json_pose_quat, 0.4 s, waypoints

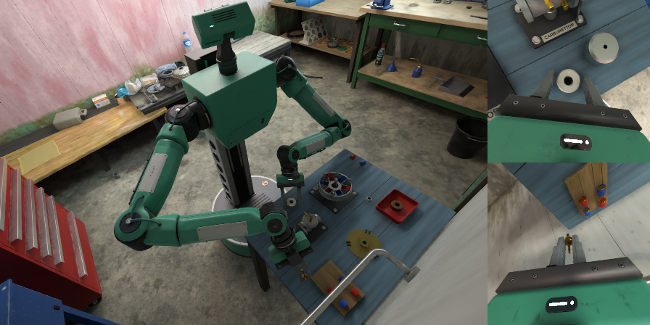R 677 -241 148, 58 1 -82, 31 92 23, 14. L 417 -27 22, 43 -34 -84, -62 -79 0, 54. Base. Camera 812 -440 885, -60 34 -72, 60 79 -14
{"right": {"position": [0.677, -0.241, 0.148], "rotation": [0.297, 0.186, 0.934, 0.065], "gripper": 0.014}, "left": {"position": [0.417, -0.027, 0.022], "rotation": [0.094, 0.905, -0.314, 0.271], "gripper": 0.054}, "base": [0.000, 0.000, 0.000]}

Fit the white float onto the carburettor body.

{"right": {"gripper": 0.000}, "left": {"position": [0.417, -0.026, 0.022], "gripper": 0.048}}
